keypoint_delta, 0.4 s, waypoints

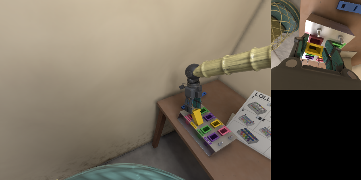R 349 635 483, 16 93 -33, 90 0 44, 54. Base. Camera 779, 0 71 71, 100 0 0

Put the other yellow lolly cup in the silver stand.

R539458423456516607441516599
